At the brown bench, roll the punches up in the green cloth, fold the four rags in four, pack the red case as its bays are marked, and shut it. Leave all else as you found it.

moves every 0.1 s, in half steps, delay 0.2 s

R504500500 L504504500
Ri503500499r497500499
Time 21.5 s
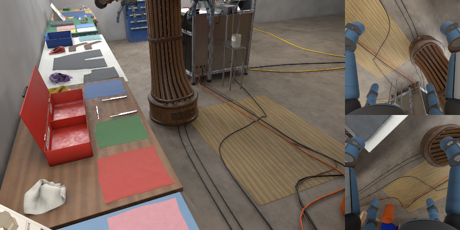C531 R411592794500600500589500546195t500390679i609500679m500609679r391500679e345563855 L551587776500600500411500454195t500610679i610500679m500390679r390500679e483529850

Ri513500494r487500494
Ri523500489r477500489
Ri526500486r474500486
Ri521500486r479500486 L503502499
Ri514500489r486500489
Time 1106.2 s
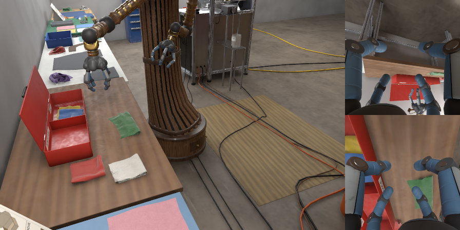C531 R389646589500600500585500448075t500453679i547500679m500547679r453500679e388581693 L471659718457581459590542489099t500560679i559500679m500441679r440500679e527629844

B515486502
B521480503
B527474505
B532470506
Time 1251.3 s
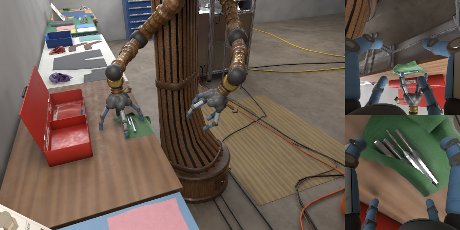C531 R427677537500600500538500407195t500392680i610500679m498611678r390500678e446594639 L528666526445582515537540416119t500570679i570500679m500431679r431500679e588592617

Rm500499500
hold
hold
R509494505500486496500t500503500i496500500m500497500r504500501
R519488511499474491500t500503501i495500502m500496502r506500502
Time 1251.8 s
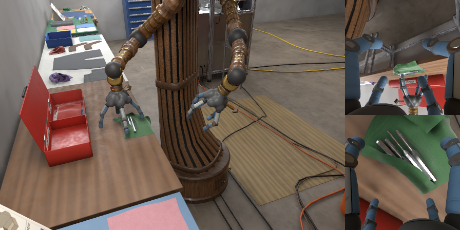C531 R427675537500600500538500407195t500390679i610500679m500609679r390500678e445594640 L528666526445582515537540416119t500570679i570500679m500431679r431500679e588592617

R522486515498468489500t500510503i485500505m500485505r516500505e504498508
R522488515498468489500t500503499i497500499m500496499r504500499e516514504
R523488513498468489500t500506498i494500498m500494498r505500498e506506502
R524486511498468489500t500506498i496500497m500497497r504500497
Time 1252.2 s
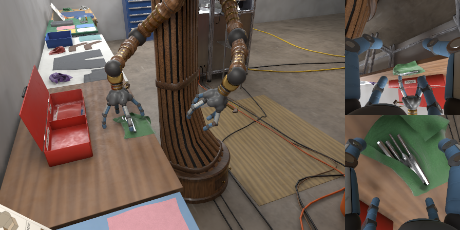C531 R430673539506600500552497415190t500395681i604500681m500604681r397500681e445592642 L528666526445582515537540416119t500570679i570500679m500431679r431500679e588592617

R521486512498468489500t500509500i493500499m500493499r502500499
R519490511500470489500t500509500i497500500m500497500r504500500e497496497
R510496514501470492500t500501500i496500500m500496500r505500500e500502494
R501504515500470496500t500500499i496500500m500496500e502506494
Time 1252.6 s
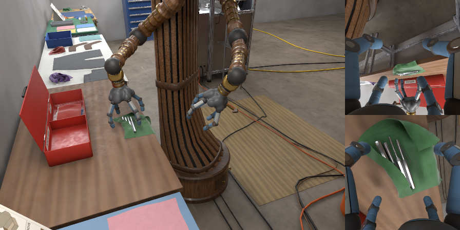C531 R435670541514599500571490430172t500404679i595500679m500595679r404500679e444591643 L528666526445582515537540416119t500570679i570500679m500431679r431500679e588592617

R496508516500470500500t500501500r505500500e497500497
R496508516500472500500t500503500i496500500m500496500r505500500e491492496
R494508517500472500500t500504500i496500500m500496500e497500497
R494508517500470500500t500504500i496500500m500496500r504500500e508512496
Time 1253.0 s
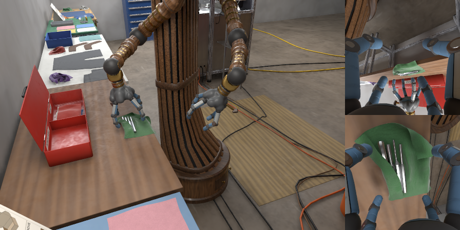C531 R436671544517598504585488448164t500407679i591500679m500591679r409500679e445591643 L528666526445582515537540416119t500570679i570500679m500431679r431500679e588592617

R496508516500470500500t500503500i496500500m500496500r503500500e503504497
R497508514500474500500t500503500e491492496
R498510510500484500500t500501500i499500500m500499500
R498510506t500505500i492500500m500492500r509500500
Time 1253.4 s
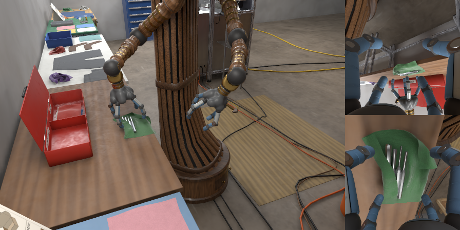C531 R435673548516598508594487469155t500412679i586500679m500586679r414500679e445591644 L528666526445582515537540416119t500570679i570500679m500431679r431500679e588592617

R499510502t500501500i500499500m500499500r501500500
R502512501t500503500i496500500m500496500r504500500
R501512503t500499500i503500500m500503500r496500500
R501510503
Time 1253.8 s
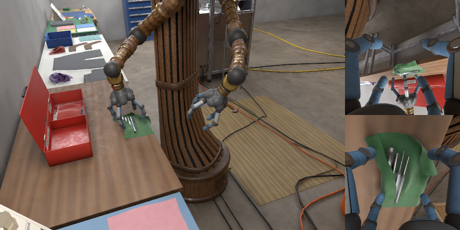C531 R435676549515598509596487476146t500416679i581500679m500581679r419500679e444590644 L528666526445582515537540416119t500570679i570500679m500431679r431500679e588592617

R501510503t500499500i503500500
R501510503r498500500
R504506501500502500500r499501500
R508504501502506501500
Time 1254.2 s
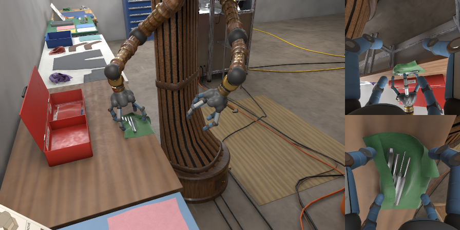C531 R435678549515598509596487475149t500415679i584500679m500584679r416499679e445591643 L528666526445582515537540416119t500570679i570500679m500431679r431500679e588592617

R506502500502504501500
R504502501
hold
hold
